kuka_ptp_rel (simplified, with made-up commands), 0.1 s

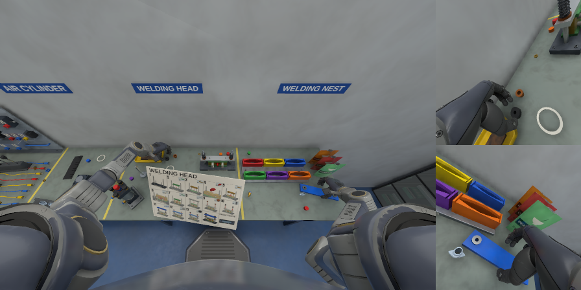R joints 86 22 -37 57 44 -49 -55, 364 -562 40, 0 0 -100, 97 -26 0, 56, tips 15 11 124, 24 82 125, 6 82 125, -10 40 66, -21 39 59. L joints 48 49 -85 37 96 -35 -61, 574 325 46, 0 0 -100, -86 50 0, 34, tips 15 -22 125, 23 -72 126, 6 -71 125, -10 -40 67, -22 -39 60. Torso joints 770. Base. Head 0 54. Camera 106 0 821, 58 0 -81, 0 -100 0

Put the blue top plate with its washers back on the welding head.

R: PTP_REL {A1 -0.47, A2 0.19, A3 0.15, A4 -1.38, A5 0.55, A6 1.09, A7 -0.55}
